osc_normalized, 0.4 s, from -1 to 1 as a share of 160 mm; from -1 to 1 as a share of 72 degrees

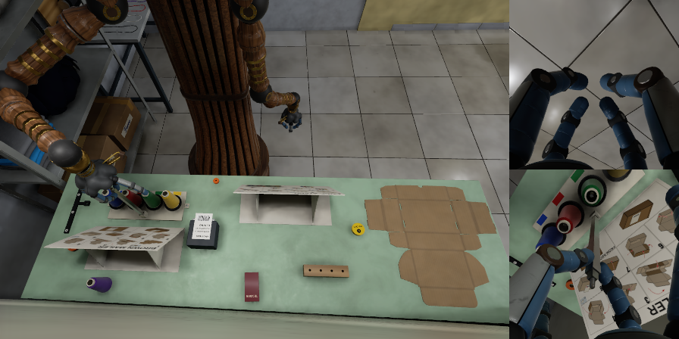R 605 -267 1053, 0 0 -100, 100 1 0, 7, tips 0 -14 178, 116 0 177, 0 13 178, -121 0 175. L -178 442 425, 0 0 -100, 0 -100 0, 30, tips 0 24 178, 25 0 179, 0 -25 179, -25 0 179. Base. Camera 973 334 1975, -46 -7 -89, -6 100 -5

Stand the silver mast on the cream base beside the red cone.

[-0.004, 0.004, -0.027, 0.000, 0.000, 0.000, 1.00, 0.000, 0.000, 0.000, 0.000, 0.000, 0.000, 0.000, 0.000, 0.000, 0.000, 0.000, 0.000, 0.000, 0.000, 0.000, 0.000, 0.000, 0.000, 0.69, 0.000, 0.000, 0.000, 0.000, 0.000, 0.000, 0.000, 0.000, 0.000, 0.000, 0.000, 0.000, 0.000, 0.000, 0.000]
